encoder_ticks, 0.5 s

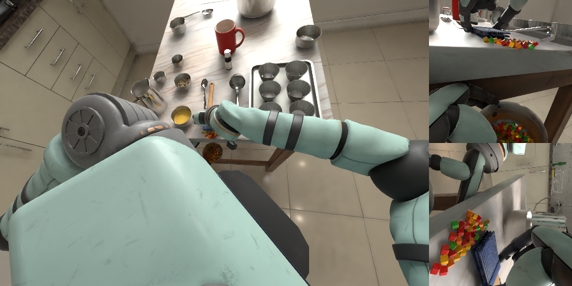R joints 97 -9 -85 89 -145 45 155, 239 328 812, 43 43 -79, -71 71 0, 19, tips 11 17 105, 13 60 105, 5 38 53. L joints -63 18 -1 133 127 -17 -41, 169 258 708, 47 -65 -59, -80 -59 2, 76, tips 13 7 104, 17 -82 104, 3 -79 106. Torso joints 156. Head 52 60. Camera 150 54 1242, 9 39 -92, 76 -62 -19
3150,1944,1084,3065,397,2560,3810,19,11,17,105,13,60,105,5,38,53,1331,2249,2037,3559,3488,1853,1585,76,13,7,104,17,-82,104,3,-79,106,156,2635,2734

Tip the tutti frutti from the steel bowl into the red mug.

3134,1932,1087,3077,316,2611,3865,5,13,25,103,14,52,104,5,38,53,1330,2249,2037,3559,3488,1852,1584,61,14,-11,107,16,-68,106,4,-73,106,156,2634,2733
